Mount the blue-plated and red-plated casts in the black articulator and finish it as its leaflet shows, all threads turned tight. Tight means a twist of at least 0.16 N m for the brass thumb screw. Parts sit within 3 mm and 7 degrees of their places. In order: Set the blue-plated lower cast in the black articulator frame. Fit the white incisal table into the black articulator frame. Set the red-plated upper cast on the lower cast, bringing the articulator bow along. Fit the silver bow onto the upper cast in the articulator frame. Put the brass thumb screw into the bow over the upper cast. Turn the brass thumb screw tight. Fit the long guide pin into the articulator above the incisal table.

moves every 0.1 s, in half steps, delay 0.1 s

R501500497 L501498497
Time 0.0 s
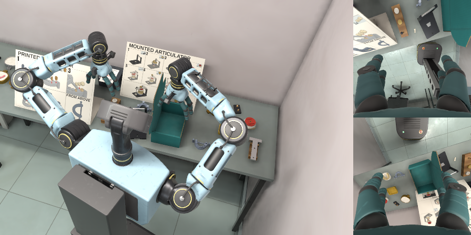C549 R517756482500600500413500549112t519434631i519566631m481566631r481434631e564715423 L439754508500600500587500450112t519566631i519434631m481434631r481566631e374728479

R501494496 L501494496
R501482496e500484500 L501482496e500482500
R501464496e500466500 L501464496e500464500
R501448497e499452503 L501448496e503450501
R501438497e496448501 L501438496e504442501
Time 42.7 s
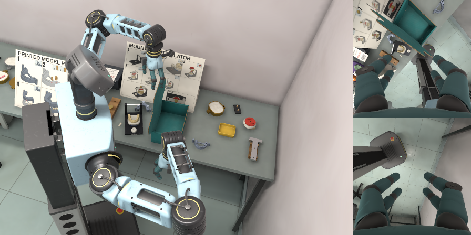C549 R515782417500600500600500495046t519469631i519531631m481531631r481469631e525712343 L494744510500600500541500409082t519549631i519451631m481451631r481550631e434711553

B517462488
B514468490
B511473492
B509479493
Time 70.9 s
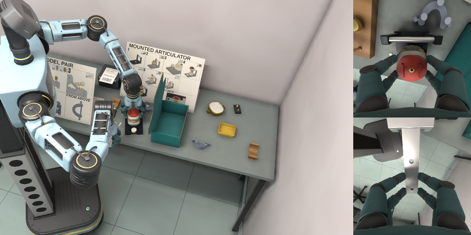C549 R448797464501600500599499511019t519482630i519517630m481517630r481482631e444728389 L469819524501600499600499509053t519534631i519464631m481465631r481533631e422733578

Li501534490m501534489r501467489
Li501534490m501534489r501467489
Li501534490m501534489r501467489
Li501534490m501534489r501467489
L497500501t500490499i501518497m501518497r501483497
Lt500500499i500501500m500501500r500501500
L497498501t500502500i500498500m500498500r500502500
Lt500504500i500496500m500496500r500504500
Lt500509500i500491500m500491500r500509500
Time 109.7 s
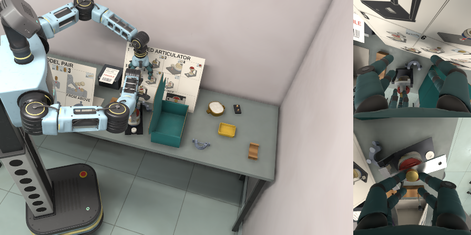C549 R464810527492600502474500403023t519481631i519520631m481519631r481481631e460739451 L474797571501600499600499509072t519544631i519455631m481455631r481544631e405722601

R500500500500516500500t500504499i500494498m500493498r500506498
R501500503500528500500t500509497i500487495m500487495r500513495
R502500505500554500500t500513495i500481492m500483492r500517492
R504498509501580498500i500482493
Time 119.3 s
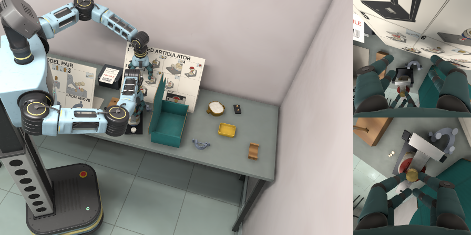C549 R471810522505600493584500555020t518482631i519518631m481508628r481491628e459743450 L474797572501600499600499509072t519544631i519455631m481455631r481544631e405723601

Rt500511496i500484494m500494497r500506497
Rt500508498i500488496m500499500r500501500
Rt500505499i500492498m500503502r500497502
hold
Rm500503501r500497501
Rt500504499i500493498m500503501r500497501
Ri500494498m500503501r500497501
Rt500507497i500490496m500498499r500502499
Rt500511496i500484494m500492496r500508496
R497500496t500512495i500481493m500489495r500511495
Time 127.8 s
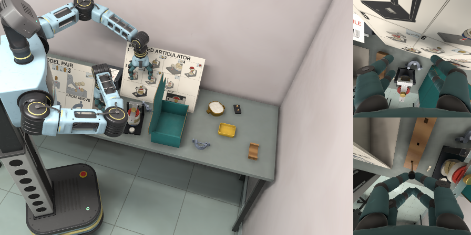C549 R434805523501600495600500508007t519488630i519511631m481506630r481496631e458747453 L474797572501600499600499509072t519544631i519455631m481455631r481544631e405723601

R538442471500556500500
R552454462500574500500
R560462455500588500500
R564470453498594499500e509488441
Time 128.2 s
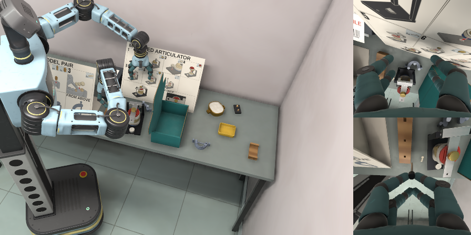C549 R439795519499600495598500483007t519488630i519511631m481506630r481496631e460743447 L474797572501600499600499509072t519544631i519455631m481455631r481544631e405723601

R564472453498594499500
R559474457498586499500
R549478463500574500500
R537484472500558500500
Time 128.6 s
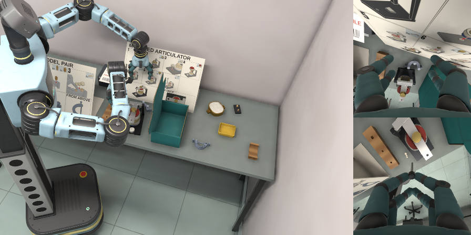C549 R453789510496600497568501427007t519488630i519511631m481506630r481496631e461742436 L474797571501600499600499509072t519544631i519455631m481455631r481544631e405722601

R527488480498540499500
R516494488498524499500
R506496494
hold
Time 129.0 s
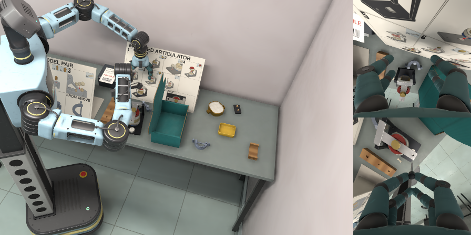C549 R458787506495600498544500410007t519488630i519511631m481506630r481496631e461741432 L474797571501600499600499509072t519544631i519455631m481455631r481544631e405722601

hold
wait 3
R497500501
hold
hold
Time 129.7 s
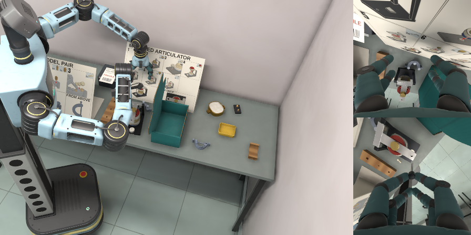C549 R459787506495600498543500410007t519488630i519511631m481506630r481496631e461741432 L474797571501600499600499509072t519544631i519455631m481455631r481544631e405722601

hold
R503500499
R510504503502500501500
R519510508501500503500
R522514510501500503500
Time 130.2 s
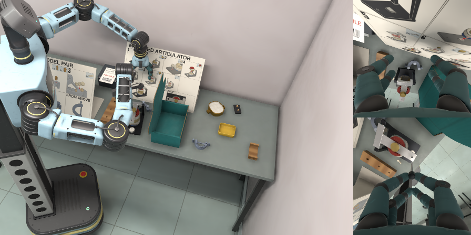C549 R460787507495600498543501410007t519488630i519511631m481506630r481496631e461742432 L474797571501600499600499509072t519544631i519455631m481455631r481544631e405722601

R519518508
R510522503
R503526499
R498532499
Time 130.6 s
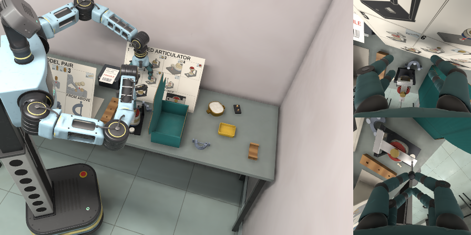C549 R463791509493600498543501410007t519488630i519511631m481506630r481496631e461743434 L474797571501600499600499509072t519544631i519455631m481455631r481544631e405722601

R498542499
R499554497
R499562497e494522499
R499564497e495520502
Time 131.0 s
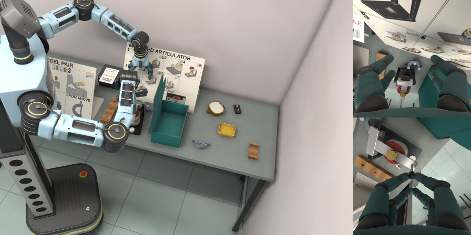C549 R463799509494600498543501410007t519488630i519511631m481506630r481496631e460746433 L474797571501600499600499509072t519544631i519455631m481455631r481544631e405722601

R498552499
R498536499
R496518498
hold
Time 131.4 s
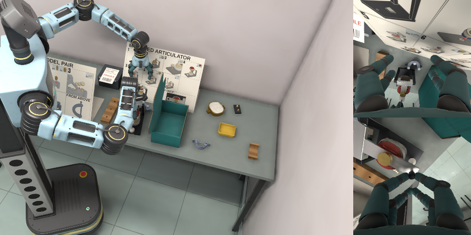C549 R463808509493600498543501410007t519488630i519511631m481506630r481496631e459749434 L474797571501600499600499509072t519544631i519455631m481455631r481544631e405722601

hold
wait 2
R498502499
R498508499
R498512499
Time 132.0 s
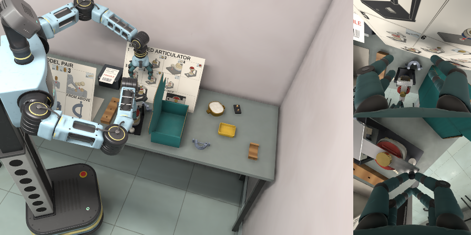C549 R463809509494600498543501410007t519488630i519511631m481506630r481496631e459750433 L474797571501600499600499509072t519544631i519455631m481455631r481544631e405722601

R499510497
hold
hold
hold
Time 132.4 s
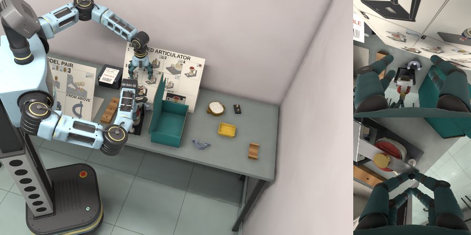C549 R463811509494600498543501410007t518488630i519511631m481506630r481496631e459750433 L474797571501600499600499509072t519544631i519455631m481455631r481544631e405722601

R498498499500502500500t500513494i500479489m500480489r500520488
R498498499500504500500t500505499i500492497m500493497r500507497
Rt500499500i500501500m500501500r500499500
R496496498t500497500i500503500m500503500r500497500
R496494498t500495500i500505500m500505500r500495500
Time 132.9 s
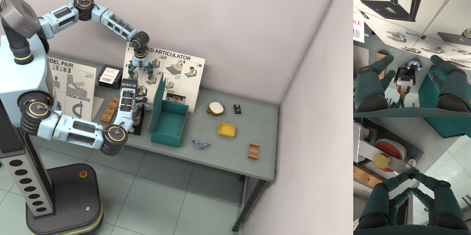C549 R463811509494600498542501409010t518486631i519513631m481508631r481494631e459751434 L474797571501600499600499509072t519544631i519455631m481455631r481544631e405722601

R498492499500498500500t500490500i500510500m500512500r500486500
R499480497t500492500i500508500
R499468497t500497500i500505500m500509500r500489500
R496448495500498500500i500501500m500505500
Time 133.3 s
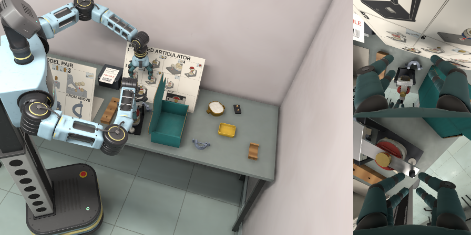C549 R463808509494600498542501409027t519477631i519521631m481517631r481483631e459750433 L474797571501600499600499509072t519544631i519455631m481455631r481544631e405722601

R493434492
R487420486
R483414482e509464484
R480420478e508464481
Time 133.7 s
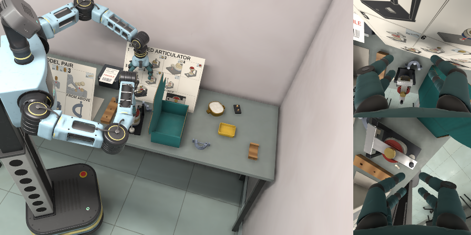C549 R462796507494600498543501410026t519479631i519521631m481521631r481479631e460746432 L474797571501600499600499509072t519544631i519455631m481455631r481544631e405722601

R480432478
R481450481
R485466485
R491480491
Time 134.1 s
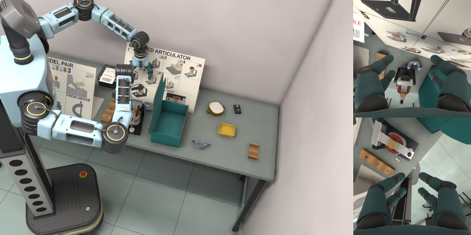C549 R459785504494600498543501410026t519479631i519521631m481521631r481479631e461741429 L474797571501600499600499509072t519544631i519455631m481455631r481544631e405723601

R496492495
hold
hold
hold
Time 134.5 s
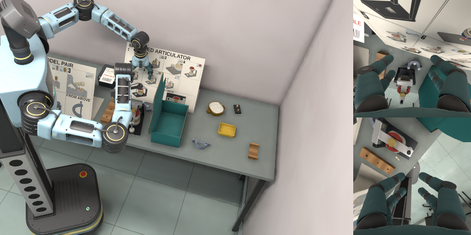C549 R458783503494600498543501410026t519479631i519521631m481521631r481479631e461740428 L474797571501600499600499509072t519544631i519455631m481455631r481544631e405722601

hold
hold
hold
hold
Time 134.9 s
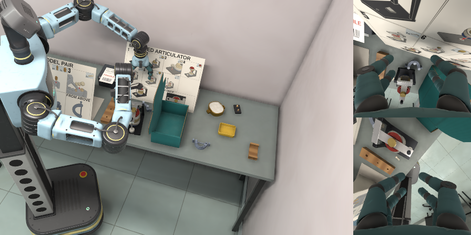C549 R458783503493600498543501410026t519479631i519521631m481521631r481479631e461740428 L474797571501600499600499509072t519544631i519455631m481455631r481544631e405722601

hold
hold
hold
hold
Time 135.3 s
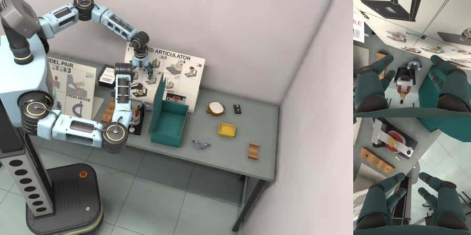C549 R458783503493600498543501410026t519479631i519521631m481521631r481479631e461740428 L474797571501600499600499509072t519544631i519455631m481455631r481544631e405722601

done
